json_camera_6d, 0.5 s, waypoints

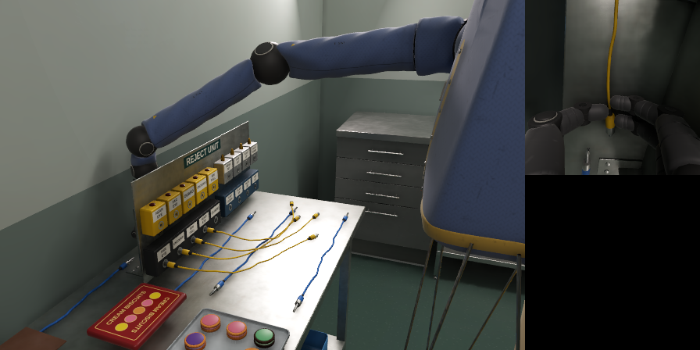R -328 232 1378, 8 95 30, 95 2 -30, 4, tips 0 -17 157, 15 5 160, -15 14 160. Base. Camera 689, -2 -94 -35
{"arm": {"position": [-0.328, 0.232, 1.378], "rotation": [0.293, -0.310, 0.905, 0.953, 0.017, -0.302], "gripper": 0.004, "thumb": [0.000, -0.017, 0.157], "index": [0.015, 0.005, 0.160], "middle": [-0.015, 0.014, 0.160]}, "base": [0.000, 0.000, 0.000]}

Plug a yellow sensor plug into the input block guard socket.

{"arm": {"position": [-0.328, 0.216, 1.373], "rotation": [0.292, -0.309, 0.905, 0.953, 0.014, -0.303], "gripper": 0.000, "thumb": [0.000, -0.012, 0.156], "index": [0.015, 0.002, 0.158], "middle": [-0.015, 0.009, 0.158]}, "base": [0.000, 0.000, 0.000]}
